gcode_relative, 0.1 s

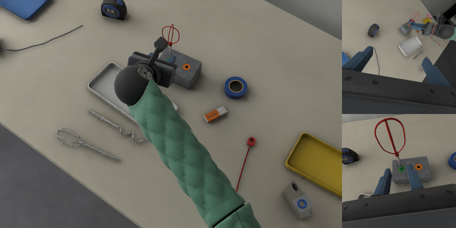R 917 -115 109, 81 11 -57, 14 -99 0, 35. L 835 299 270, 33 -78 -52, -79 -53 30, 110. Camera 332 -459 1070, 41 23 -88, 50 -87 1

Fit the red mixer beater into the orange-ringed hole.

T1 G91 G1 X7.7 Y0.2 Z-5.6 A0.0 B0.0 C0.0 S23.9
T2 G91 G1 X0.3 Y-0.2 Z-0.2
